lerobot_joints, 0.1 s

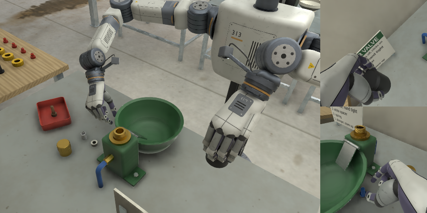R joints 75 79 -91 103 117 -38 -4, 504 -303 863, -17 47 -87, 94 34 0, 14, tips 15 27 124, 16 67 126, 6 44 74, -10 40 66, -22 40 59. L joints 105 40 -85 106 74 -81 58, 567 114 1072, 0 0 -100, -99 17 0, 47, tips 15 -13 125, 21 -75 125, 4 -76 125, -12 -68 122, -28 -70 110. Torso joints 628. Base. Camera 962 214 1508, -63 -42 -65, -59 81 5
{"right_j1.pos": 75.4, "right_j2.pos": 78.6, "right_j3.pos": -91.0, "right_j4.pos": 102.7, "right_j5.pos": 117.3, "right_j6.pos": -38.3, "right_j7.pos": -4.4, "right_grip.pos": 14, "right_thumb_x.pos": 15.3, "right_thumb_y.pos": 26.7, "right_thumb_z.pos": 124.3, "right_index_x.pos": 15.6, "right_index_y.pos": 66.9, "right_index_z.pos": 125.8, "right_middle_x.pos": 6.1, "right_middle_y.pos": 43.6, "right_middle_z.pos": 74.4, "right_ring_x.pos": -9.7, "right_ring_y.pos": 40.5, "right_ring_z.pos": 65.6, "right_little_x.pos": -21.8, "right_little_y.pos": 39.6, "right_little_z.pos": 59.3, "left_j1.pos": 105.3, "left_j2.pos": 40.4, "left_j3.pos": -84.8, "left_j4.pos": 106.4, "left_j5.pos": 74.4, "left_j6.pos": -81.0, "left_j7.pos": 57.8, "left_grip.pos": 49, "left_thumb_x.pos": 15.3, "left_thumb_y.pos": -13.3, "left_thumb_z.pos": 124.5, "left_index_x.pos": 20.6, "left_index_y.pos": -75.3, "left_index_z.pos": 125.4, "left_middle_x.pos": 4.2, "left_middle_y.pos": -76.2, "left_middle_z.pos": 125.4, "left_ring_x.pos": -12.1, "left_ring_y.pos": -68.3, "left_ring_z.pos": 121.8, "left_little_x.pos": -27.9, "left_little_y.pos": -70.5, "left_little_z.pos": 109.6, "t1.pos": 627.9, "forward.pos": 0.0, "left.pos": 0.0, "turn_left.pos": 0.0}

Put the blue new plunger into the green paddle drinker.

{"right_j1.pos": 74.9, "right_j2.pos": 78.4, "right_j3.pos": -91.3, "right_j4.pos": 103.0, "right_j5.pos": 116.9, "right_j6.pos": -37.3, "right_j7.pos": -4.2, "right_grip.pos": 14, "right_thumb_x.pos": 15.3, "right_thumb_y.pos": 26.8, "right_thumb_z.pos": 124.3, "right_index_x.pos": 14.9, "right_index_y.pos": 66.9, "right_index_z.pos": 125.8, "right_middle_x.pos": 6.0, "right_middle_y.pos": 43.7, "right_middle_z.pos": 74.6, "right_ring_x.pos": -9.8, "right_ring_y.pos": 40.6, "right_ring_z.pos": 65.3, "right_little_x.pos": -21.6, "right_little_y.pos": 39.6, "right_little_z.pos": 59.4, "left_j1.pos": 105.3, "left_j2.pos": 40.4, "left_j3.pos": -84.8, "left_j4.pos": 106.4, "left_j5.pos": 74.4, "left_j6.pos": -81.0, "left_j7.pos": 57.8, "left_grip.pos": 33, "left_thumb_x.pos": 16.2, "left_thumb_y.pos": -39.4, "left_thumb_z.pos": 119.4, "left_index_x.pos": 19.3, "left_index_y.pos": -60.7, "left_index_z.pos": 122.6, "left_middle_x.pos": 5.4, "left_middle_y.pos": -65.6, "left_middle_z.pos": 122.7, "left_ring_x.pos": -11.9, "left_ring_y.pos": -67.9, "left_ring_z.pos": 121.7, "left_little_x.pos": -27.9, "left_little_y.pos": -70.3, "left_little_z.pos": 109.5, "t1.pos": 627.8, "forward.pos": 0.0, "left.pos": 0.0, "turn_left.pos": 0.0}
